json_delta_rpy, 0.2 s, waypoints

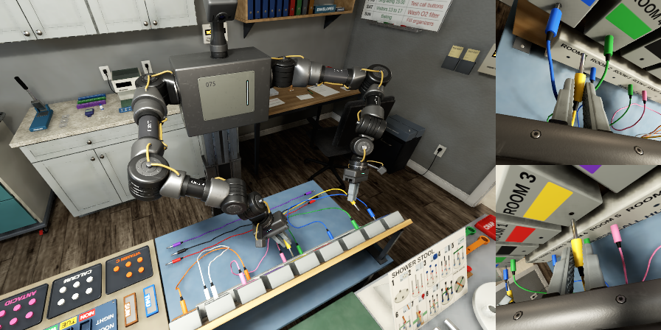R 579 42 221, 30 51 -80, -21 -79 -58, 13. L 511 376 240, 41 -26 -88, 21 -91 37, 13. Base. Camera 952 -232 944, -72 27 -64, 36 93 -1

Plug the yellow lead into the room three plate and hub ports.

{"right": {"position": {"x": -0.1, "y": 0.1, "z": 0.0}, "grip": 0.00}, "left": {"position": {"x": 5.0, "y": 0.8, "z": 1.6}, "rotation": {"roll": -0.1, "pitch": 0.2, "yaw": 0.1}, "grip": 0.00}, "base": {"forward": 0.2, "left": 0.0, "turn_left": 0.0}}
